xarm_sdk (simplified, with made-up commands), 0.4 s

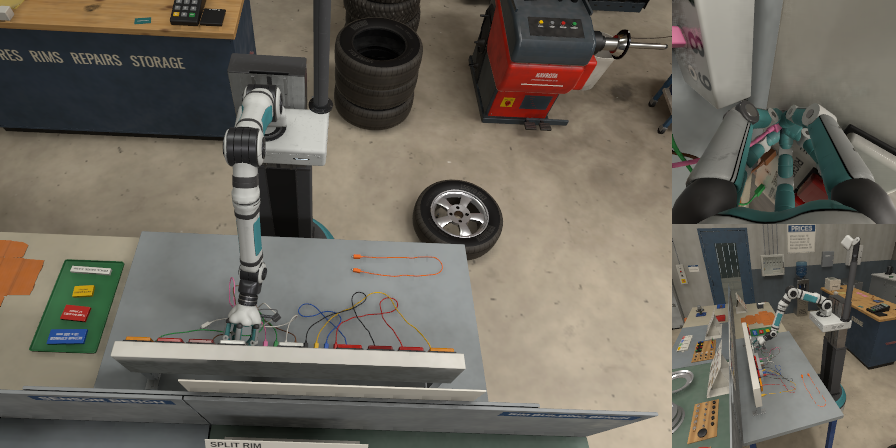R 775 -18 998, 82 -12 -56, 36 -65 67, 4, tips 0 -16 145, 6 -7 141, 5 3 139, -3 9 141, -13 4 143. Base. Camera 1194 247 2393, -55 1 -84, -4 100 4
arm.set_servo_cartesian([775.0, -17.7, 998.0, 129.7, -29.3, 59.4])
arm.set_gripper_position(24)
arm.move_thumb(0.0, -15.7, 144.9)
arm.move_index(6.4, -6.9, 140.7)
arm.move_middle(4.7, 2.9, 139.2)
arm.move_ring(-3.3, 8.8, 140.8)
arm.move_little(-13.3, 4.4, 142.5)
base.move(0.0, 0.0, 0.0)

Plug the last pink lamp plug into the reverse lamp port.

arm.set_servo_cartesian([774.6, -17.6, 998.5, 130.3, -29.0, 59.0])
arm.set_gripper_position(0)
arm.move_thumb(0.0, -12.8, 143.4)
arm.move_index(3.8, -5.4, 138.7)
arm.move_middle(2.7, 1.5, 137.7)
arm.move_ring(-2.3, 5.8, 138.9)
arm.move_little(-9.3, 3.4, 140.7)
base.move(-0.1, 0.0, 0.0)
